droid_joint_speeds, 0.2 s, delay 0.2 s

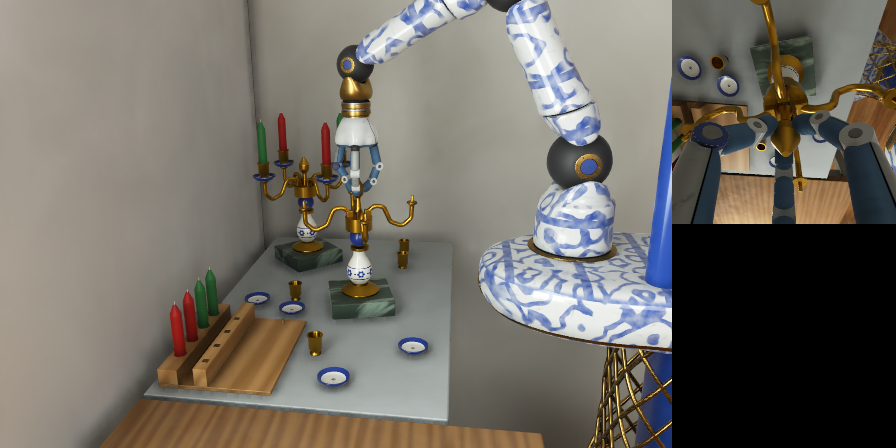R joints -9 18 -22 104 8 59 -172, 484 -66 1071, 0 1 -100, -91 41 0, 19, tips 0 -15 145, 15 9 145, -18 11 146. Torso joints 587. Base. Camera 258 1178 1395, 21 -93 -30, -98 -21 -3

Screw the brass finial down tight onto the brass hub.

[-0.01, -0.10, -0.01, -0.05, -0.05, 0.14, 0.03, 0.97, 0.000, 0.000, 0.000, 0.000, 0.000, 0.000, 0.000, 0.000, 0.000, 0.000, 0.000, 0.000, 0.00]
